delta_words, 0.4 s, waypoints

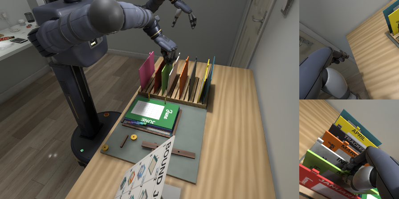R 84 409 759, 0 100 0, 94 0 -33, 0, tips 15 40 124, 26 53 126, 5 53 124, -10 41 59, -19 35 60. L 190 329 1038, 0 100 0, -96 0 29, 96, tips 15 12 123, 21 -106 124, 4 -106 125, -12 -107 122, -28 -104 102. Base. Camera 578, -1 65 76, 100 2 0

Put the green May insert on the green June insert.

R right 1 up 78 tipaway 1t505535481i493481491m500485491r500500499l501500500 L up 1 near 1
